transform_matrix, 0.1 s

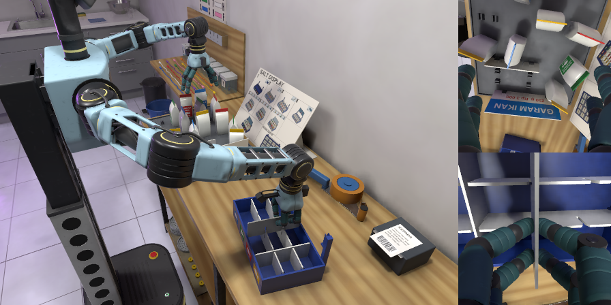R 465 -488 103, 2 8 -100, 21 97 9, 0, tips 19 -6 129, 19 7 130, -19 7 130, -19 -6 130. L 462 127 282, 0 0 -100, 99 13 0, 112, tips 19 66 131, 19 -66 131, -19 -66 131, -19 66 131. Base. Camera 62 -974 768, 35 74 -57, 90 -44 -1
right matrix: -0.977 0.212 0.019 0.465 0.213 0.974 0.083 -0.488 -0.001 0.085 -0.996 0.103; gripper: 0.000; thumb: 0.019 -0.006 0.129; index: 0.019 0.007 0.130; middle: -0.019 0.007 0.130; ring: -0.019 -0.006 0.130
left matrix: -0.134 0.991 -0.003 0.462 0.991 0.134 -0.002 0.127 -0.001 -0.003 -1.000 0.282; gripper: 0.112; thumb: 0.019 0.066 0.131; index: 0.019 -0.066 0.131; middle: -0.019 -0.066 0.131; ring: -0.019 0.066 0.131
base: 0.000 0.000 0.000

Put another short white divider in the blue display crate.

right matrix: -0.977 0.212 0.018 0.465 0.213 0.974 0.083 -0.489 0.000 0.085 -0.996 0.094; thumb: 0.019 0.014 0.117; index: 0.019 -0.027 0.105; middle: -0.019 -0.027 0.105; ring: -0.019 0.026 0.105
